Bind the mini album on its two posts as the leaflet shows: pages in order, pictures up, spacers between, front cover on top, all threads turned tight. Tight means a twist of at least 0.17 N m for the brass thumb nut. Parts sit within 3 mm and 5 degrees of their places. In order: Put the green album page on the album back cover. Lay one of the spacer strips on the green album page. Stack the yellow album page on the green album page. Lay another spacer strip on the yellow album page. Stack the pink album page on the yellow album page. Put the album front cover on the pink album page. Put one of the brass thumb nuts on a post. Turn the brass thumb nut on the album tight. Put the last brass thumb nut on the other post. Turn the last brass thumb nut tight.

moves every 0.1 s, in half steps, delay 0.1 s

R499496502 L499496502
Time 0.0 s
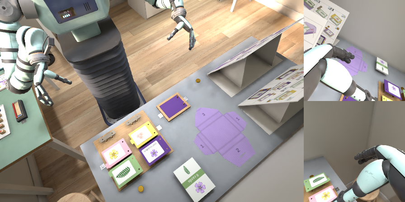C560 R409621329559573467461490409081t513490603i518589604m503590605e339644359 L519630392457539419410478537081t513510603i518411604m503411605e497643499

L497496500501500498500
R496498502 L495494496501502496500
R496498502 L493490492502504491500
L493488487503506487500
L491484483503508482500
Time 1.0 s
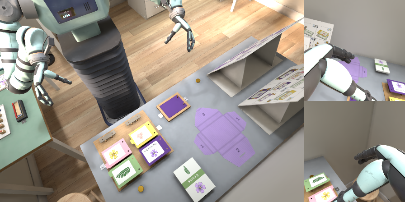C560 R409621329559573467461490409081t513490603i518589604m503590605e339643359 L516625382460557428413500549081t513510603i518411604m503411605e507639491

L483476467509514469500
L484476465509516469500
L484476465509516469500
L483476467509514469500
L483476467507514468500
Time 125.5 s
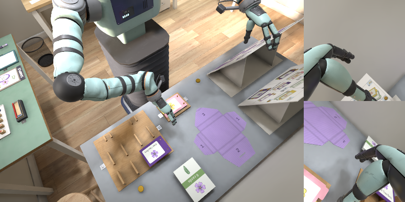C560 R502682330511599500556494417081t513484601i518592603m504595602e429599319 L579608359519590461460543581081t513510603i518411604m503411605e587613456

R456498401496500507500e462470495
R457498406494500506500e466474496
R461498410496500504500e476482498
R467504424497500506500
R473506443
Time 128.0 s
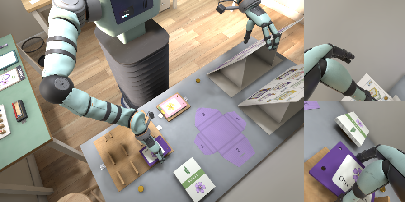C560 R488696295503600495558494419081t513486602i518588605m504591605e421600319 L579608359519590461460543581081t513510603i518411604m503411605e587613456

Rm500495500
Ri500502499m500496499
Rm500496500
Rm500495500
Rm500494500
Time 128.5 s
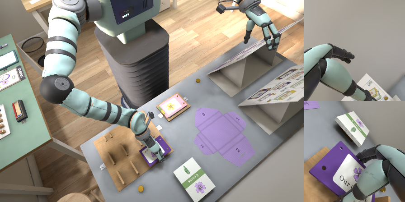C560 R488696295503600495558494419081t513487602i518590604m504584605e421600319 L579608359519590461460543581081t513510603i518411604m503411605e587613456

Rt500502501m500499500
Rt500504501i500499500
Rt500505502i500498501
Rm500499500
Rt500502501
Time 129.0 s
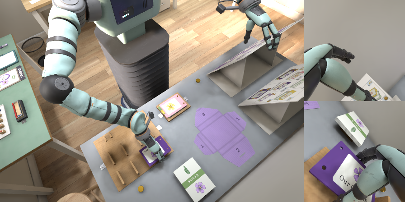C560 R488696295503600495558494419081t513488603i518590604m504583605e421600319 L579608359519590461460543581081t513510603i518411604m503411605e587613456

Rm500497500
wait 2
R499496501
R499494501
R499490501
R499486501
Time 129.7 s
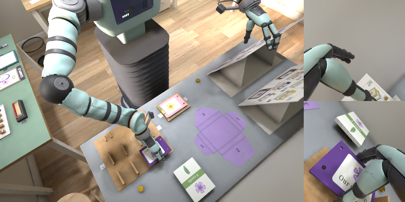C560 R488696295503600495558494419081t513487602i518590604m504583605e421600319 L579608359519590461460543581081t513510603i518411604m503411605e587613456

R499482501
R499482501
R500484503
R500486503
R499490501
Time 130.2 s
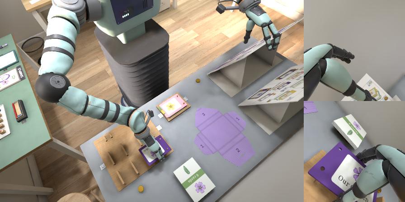C560 R488692295503600495558494419081t513487603i518590604m504583605e420597319 L579608359519590461460543581081t513510603i518411604m503411605e587613456

hold
hold
R504488516
R508482531
R514484550
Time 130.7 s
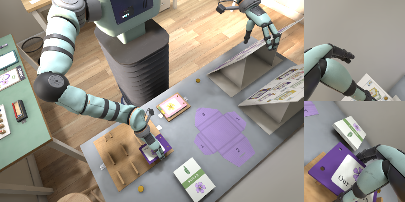C560 R488690297503600495558494419081t513487603i518590604m504583605e420596318 L579608359519590461460543581081t513510603i518411604m503411605e587613456

R522490567e520504501
R528496584500502500500e532514502
R531500597e535526505
R531502603e541532508
R533502601e548534513
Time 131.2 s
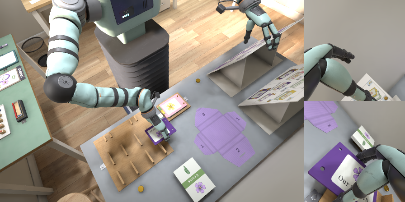C560 R495689318503600494557493418081t513487603i518589604m503583605e425599319 L579608359519590461460543581081t513510603i518411604m503411605e587613456

R533508601e552540517
R530510598500502500500e553546521
R526510586e549542522
R522510573
R517508553
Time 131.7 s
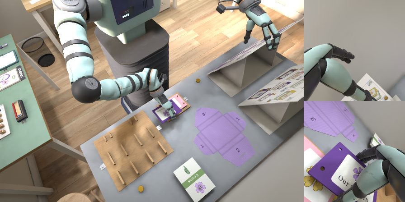C560 R504692343503600494557493418081t513487603i518589604m503583605e438610324 L579608359519590461460543581081t513510603i518411604m503411605e587613456

R510506537
R504500521501498499500
R500498508
hold
hold
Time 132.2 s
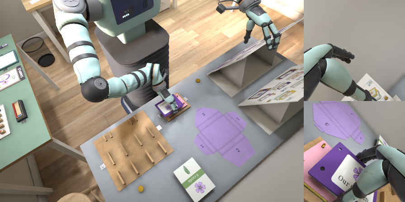C560 R506693350504600495557494418081t513487603i518589604m503583605e443615327 L579608359519590461460543581081t513510603i518411604m503411605e587613456

R508500509
R518502516500502500500
R522502518e528508515
R522502518
R514506512
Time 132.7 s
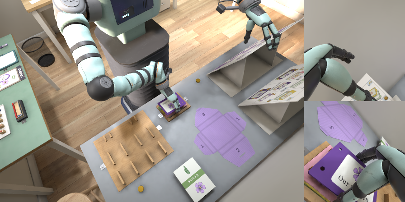C560 R510694353503600495556494418081t513487603i518589604m503583605e446617330 L579608359519590461460543581081t513510603i518411604m503411605e587613456

R503510506
R499508501
R497506500
R497508500
R497510500
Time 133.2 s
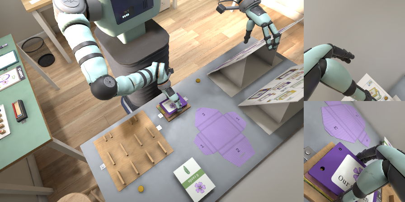C560 R512697354503600495556494418081t513487603i518589604m503583605e448619332 L579608359519590461460543581081t513510603i518411604m503411605e587613456

R497510500
R497508500
R496506501
hold
hold
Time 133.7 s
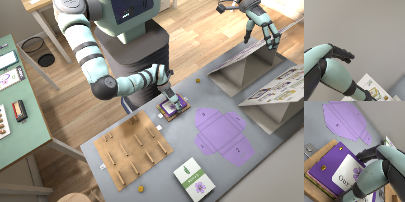C560 R511700354504600495556494418081t513487602i518589604m504584605e448621332 L579608359519590461460543581081t513510603i518411604m503411605e587613456

hold
Rt499501500i499500500m500499500
Rt500499500i500499500m500499500
Ri500501499m500501500
Rt500498499i500502499m500502500
Rt500498498i500504498m500503500
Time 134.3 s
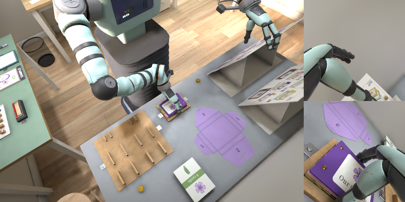C560 R511700354503600495556494418081t513486602i518589604m504585604e448621332 L579608359519590461460543581081t513510603i518411604m503411605e587613456

Rt500497498i500504498m500503500
Rt500497498i500504498m500508498
Rt502499499i500502499m500508497
R499488501m500506498
R497474500t501501500
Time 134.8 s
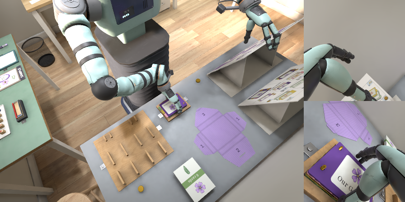C560 R511700354503600495556494418081t513483600i518594601m503592603e448621332 L579608359519590461460543581081t513510603i518411604m503411605e587613456

R496462493e499474487
R490454484500502500500e495464480
R484448468500504500500
R476448448501506501500t499500500
R468458431501506501500
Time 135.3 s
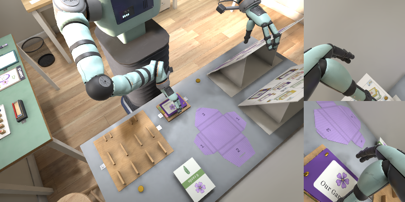C560 R510690351504600495555494417081t514484600i518594601m503595602e446614328 L579608359519590461460543581081t513510603i518411604m503411605e587613456

R462476420501506501500e448456472
R460490414501506501500t499500500e447460476
R458494413500506500500e447468482
R458496413500506500500e448472486
R458496410501508501500e452474490
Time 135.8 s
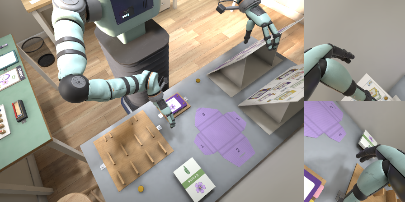C560 R500684329502600496550495414081t513484600i518594601m503595602e431602320 L579608359519590461460543581081t513510603i518411604m503411605e587613456

R460496414501506501500e458476493
R461498418500506500500e465478495
R466498427500506500500
R472496438500504500500
R480496456500504500500
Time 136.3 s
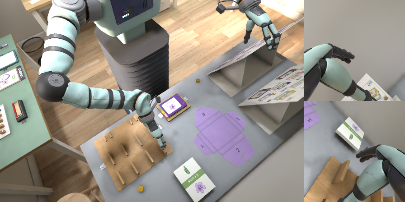C560 R490685306501600497545497411081t513484600i518594601m503595602e420596318 L579608359519590461460543581081t513510603i518411604m503411605e587613456

R485496473
R492496486
R496496496
hold
hold
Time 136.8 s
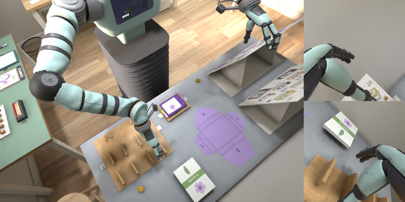C560 R487684298501600497544497410081t513484600i518594601m503595602e417595318 L579608359519590461460543581081t513510603i518411604m503411605e587613456

hold
R499498501
hold
R500498503
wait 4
Rt500501501i501499501m500499500
Rt500503502i502497502m501498501
Rt500505503i502495503m502496503
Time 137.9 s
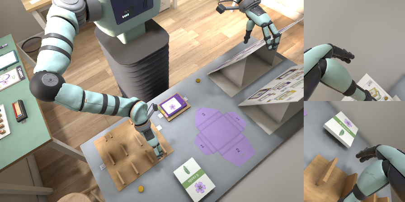C560 R487685298501600497544497410081t513484600i518594602m503595602e417595318 L579608359519590461460543581081t513510603i518411604m503411605e587613456

Rt500506503m502495503
Rt500503502
hold
hold
hold
R499496501 L499496501
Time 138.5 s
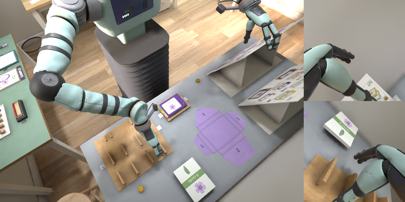C560 R487685298501600497544497410081t513489603i520589604m505590605e417595318 L579608359519590461460543581081t513510603i518411604m503411605e587613456

Re503500497 L499494501e503502494
R499494501e500502494 Le506506492
Re496508493 Le509510489
Re493510493 L499494501e512510486
Re492512491 Le513512485
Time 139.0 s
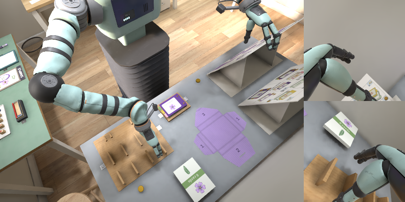C560 R487684298501600497544497410081t513489603i520589604m505589605e417596317 L579608359519590461460543581081t513510603i518411604m503411605e589614455

Re492514491 L497494503e513512482
Re493514490 Le513512482
Re495514491 Le512512483
R499496501e495514491 Le510512485
R499498501e496512493 L499496501e509510486
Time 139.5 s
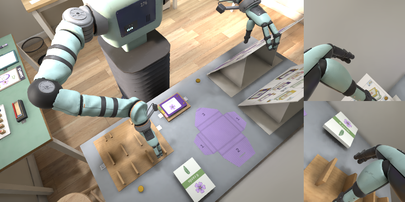C560 R487684298501600497544497410081t513489603i520589604m505589605e414599315 L579608359519590461460543581081t513510603i518411604m503411605e592617451

Re497512494 L499500501e507510490
R500498503 Le504506493
hold
R499498501
hold
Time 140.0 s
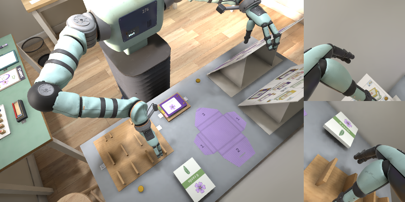C560 R487684298501600497544497410081t513489603i520589604m505589605e413602314 L579608359519590461460543581081t513510603i518411604m503411605e594618449

hold
hold
R493498487t500506502i500498501m500499500
R487498471500502500500t500512501i500493501m500493500
R478498457503504500500t500516501i500488501m500488500
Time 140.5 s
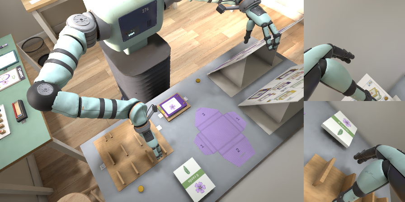C560 R486684296501600497544497410081t513491604i520588605m505589605e412601314 L579608359519590461460543581081t513510603i518411604m503411605e594618449

R472498441501504501500i500488500m500488500
R465498426500506500500t500510500i500489500m500488500
R460500414500506500500t500505500i500489500m500488500
R459502407501506501500t500506500i500495500m500489500
R460508411501508501500t500505500i500496500m500495500e509504497
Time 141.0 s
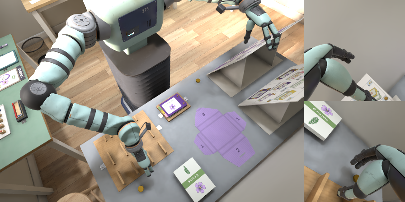C560 R478685276500600499539499408049t513508605i520570606m505571605e408601315 L579608359519590461460543581081t513510603i518411604m503411605e594619449

R464520421500508500500i500496500m500497500e516512496
R469532433500506500500i500497500
R479532451500504500500
R485528470t500502500i500499500m500498500
R493514487t500503500i500499500
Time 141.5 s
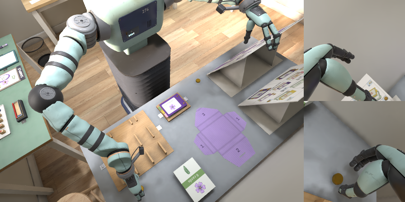C560 R470692258500600501534501406041t513513605i520566605m505566605e411605314 L579608359519590461460543581081t513510603i518411604m503411605e594619449

R496502498t500501500m500499500
hold
R500498503t500499500m500501500
R500500503t500501500m500499500
R503514503500502500500t500501500i500499500
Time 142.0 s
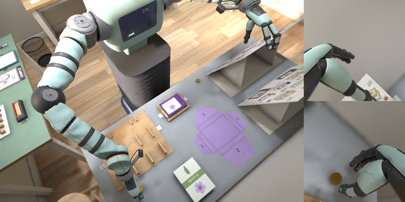C560 R469694256500600500534500406039t513514605i520565605m505565605e412607314 L579608359519590461460543581081t513510603i518411604m503411605e594619449

R507528504m500499500
R508530503
R504528502
R500524503
R498520504
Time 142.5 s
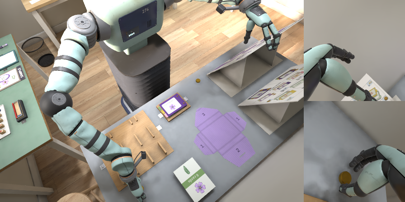C560 R471702257500600501533501406037t513515605i520565605m505564605e415612314 L579608359519590461460543581081t513510603i518411604m503411605e594619449

R500510503
hold
hold
Rt500503500i501497500m500497500
Rt500505500i501495500m500495500
hold
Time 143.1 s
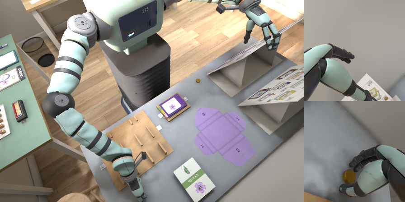C560 R471704257500600500533500406035t513515605i520564605m505563605e416614314 L579608359519590461460543581081t513510603i518411604m503411605e594619449

Rt500505500i500494500m500495500
Rt500506500i500494500m500495500
Ri500494500m500495500
Rt500506500i500494500m500495500
Rt500507500i500494500m500495500
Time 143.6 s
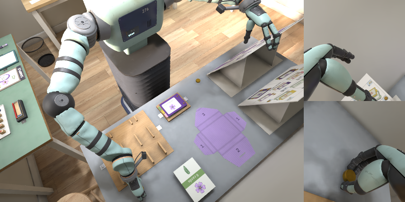C560 R471704257500600501533501406023t513520605i520555606m505555605e416614314 L579608359519590461460543581081t513510603i518411604m503411605e594619449

Rt500507499i500494500m500495500
Rt500505499i499498500m500499500
Rt501509498i499497499m500498499
Rt501511497i499497498m500497498
Rt501512497i499496498m500495498
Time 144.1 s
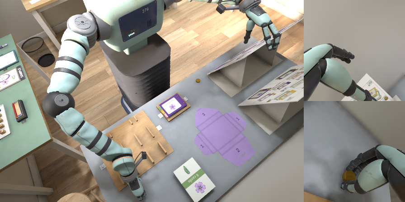C560 R471704257500600500533500406019t512521605i520552606m505553606e416614314 L579608359519590461460543581081t513510603i518411604m503411605e594619449

hold
hold
R497488500
R499474501
R503456509500494500500t501508498i500496499m500496498
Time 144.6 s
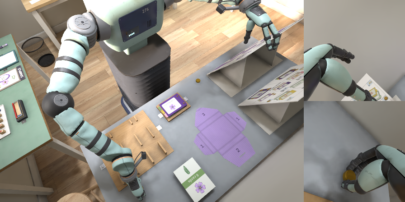C560 R471702257500600500533501406018t513522605i520552605m506553606e415614314 L579608359519590461460543581081t513510603i518411604m503411605e594619449

R509442519500488500500e489458500
R517432536500482500500e484450501
R527430552500476500500t501509498i499496499e482450504
R539448570500472500500t501510498m499495498
R547468585500468500500
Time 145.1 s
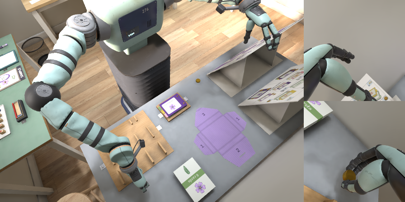C560 R476687265500600500548500412018t513522605i521552605m506553605e410602314 L579608359519590461460543581081t513510603i518411604m503411605e594619449

R551486592503468500500
R554494595503470500500i499495499
R556498593501470499500
R551498592500472500500e528502495
R545498582500476500500
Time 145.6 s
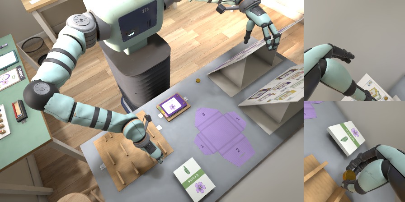C560 R490685290500600500571500429018t513522605i521552606m505553605e410600314 L579608359519590461460543581081t513510603i518411604m503411605e594619449

R537498565501480499500
R524498546503484500500t500509498i499496499m500495499
R513496529501490501500m500496499
R507498516500496500500t500508499
hold
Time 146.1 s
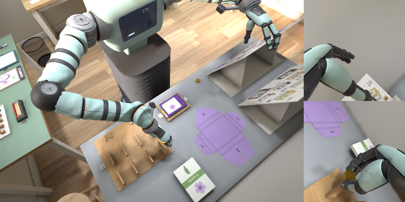C560 R498684303499600500580500441018t512522605i520552606m505553606e416601314 L579608359519590461460543581081t513510603i518411604m503411605e594619449

hold
hold
hold
R499498501 L499500501
R499500501e508496503 Le494500503
Re511490506 Le491496508
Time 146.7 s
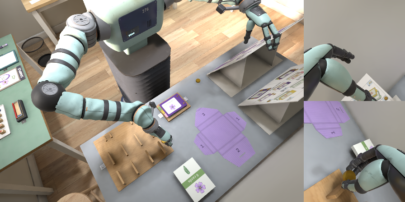C560 R498685303500600500580500441018t512522605i520552606m505553606e416601313 L579608359519590461460543581081t513510603i518411604m503411605e594619449

Re511488509 Le488494511
Re511492509 Le487496512
R499498501e511492509 L497498503e486492511
R499498501e510492507 Le488492511
R499496501t502509498m500495498e508494506 L499498501e491494508
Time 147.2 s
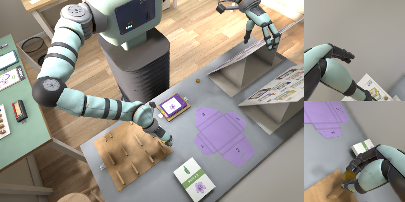C560 R498685303500600500580500441018t512522605i520552606m505553606e418598315 L579608359519590461460543581081t513510603i518411604m503411605e591616452

Re504496504 Le494496503
Rt502508498
Rt501508498
hold
hold
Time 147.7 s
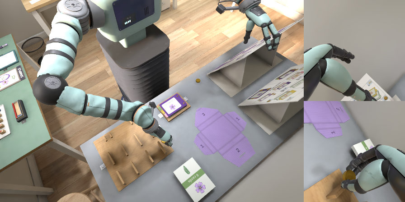C560 R498685303500600500580500441018t513522605i520552606m505553605e419597316 L579608359519590461460543581081t513510603i518411604m503411605e590615453

hold
R500496506
R503496509500498500500
R508496517500494500500
R513496526500492500500
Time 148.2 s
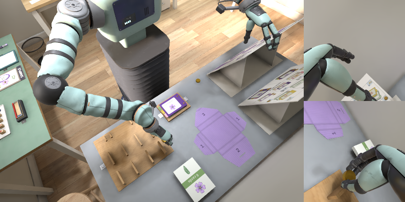C560 R499685304500600500581500442018t513522605i520552606m505553605e419597316 L579608359519590461460543581081t513510603i518411604m503411605e590615453

R522496540500488500500
R531496556500482500500
R539496570500478500500
R543496580501476499500e542506504
R545496585501474499500e549506505
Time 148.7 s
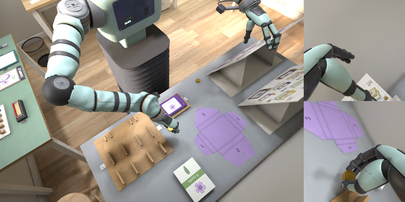C560 R507685319499600500589501455018t513522605i520552606m505553605e425599317 L579608359519590461460543581081t513510603i518411604m503411605e590615453

R546496586499472499500e554508507
R546502586499470499500
R546510583501472499500
R541520572501476499500t499508498m500496499
R531526559500478500500
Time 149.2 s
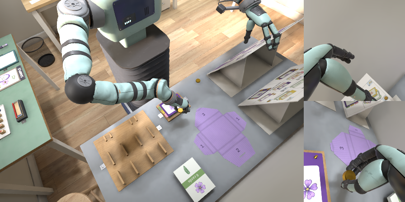C560 R520687342500600500598500480018t513522605i520552606m505553605e439602319 L579608359519590461460543581081t513510603i518411604m503411605e590615453

R522526543500484500500t500510498
R513522529501488499500m500494498
R505510514t501509498m500495498
R498500504t501508499
Rt501508498
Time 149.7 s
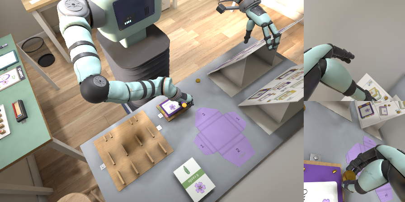C560 R525693350500600500600500491018t512522605i520552606m506553606e446608322 L579608359519590461460543581081t513510603i518411604m503411605e590615453

hold
hold
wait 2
R497496500
hold
hold
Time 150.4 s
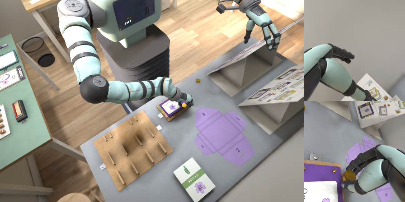C560 R524692350500600500600500491018t512522605i520551606m506553606e446608322 L579608359519590461460543581081t513510603i518411604m503411605e590615454

R498498513
R501498524
R501498530
R501498530
R500500517t502508499
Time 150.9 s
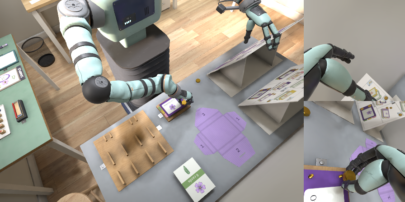C560 R525693355500600500600500491018t512522605i520551606m506553606e447610323 L579608359519590461460543581081t513510603i518411604m503411605e590615454

R500502506e508500503
R499504501
R497504500
R497502500
R497502500
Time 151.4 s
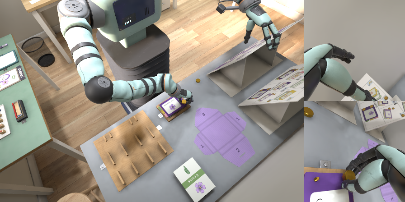C560 R525694356500600500600500491018t513522605i520551606m506553606e448611324 L579608359519590461460543581081t513510603i518411604m503411605e590615453

R499502501
R499502501
R497502500
R497502500
hold
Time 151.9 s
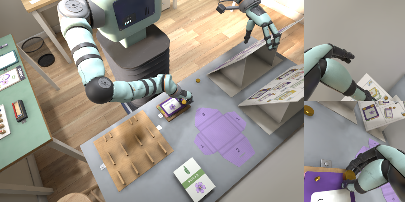C560 R525696356500600500600500491018t513522605i520552606m506553606e448612324 L579608359519590461460543581081t513510603i518411604m503411605e590615454

R496500501t501509498
Rt501510498m499495498
hold
hold
hold
Li501500500m501500500
Li502500500
Lm502500500
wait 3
Rt500510498
R497500500500502500500 Lt500498501i500505501m500503500
R497498500500514500500 Lt500492501i500511501m500508500
R497498500500528500500 Lt500488501i500514501m500512500
